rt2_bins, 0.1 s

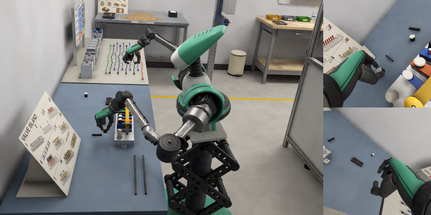R 380 -418 224, 0 2 -100, 100 0 0, 16, tips 17 25 106, 17 68 108, 7 44 74, -10 40 66, -21 39 59. L 516 137 77, 0 0 -100, -95 32 0, 4, tips 24 -33 123, 16 -58 125, 7 -45 62, -10 -42 56, -22 -42 51. Base. Camera 421 1564 897, -11 -89 -44, -99 9 7

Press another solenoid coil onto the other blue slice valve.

0 128 128 128 128 128 128 213 128 128 128 128 128 128 128 128 128 128 128 128 128 128 128 119 114 138 128 128 128 255 127 128 128 128 128 128 128 128 128 128 128 128 128 128 128 128 128 128
